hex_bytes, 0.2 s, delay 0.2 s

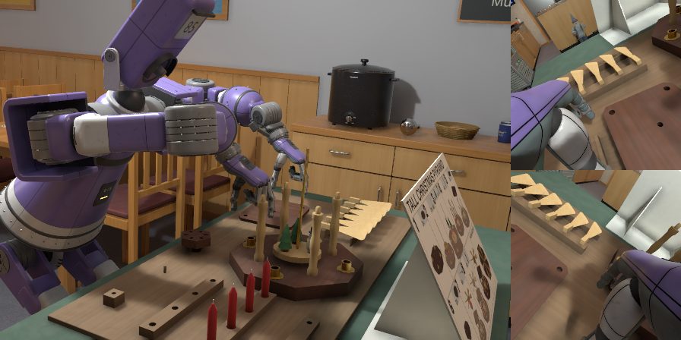R 18 412 1223, 2 100 7, 93 1 -37, 54, tips 15 -1 124, 15 94 126, 6 43 74, -10 41 66. L 121 411 1429, -6 99 -14, -89 1 45, 56, tips 15 3 125, 15 -93 126, 6 -44 73, -10 -40 65. Base. Camera 485, 2 25 97, 100 -6 0

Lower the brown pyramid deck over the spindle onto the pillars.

8748018557EF81C8196F080080080080080080080080080080080080080080080080080080069D800800800800800800800800800800800800800800800
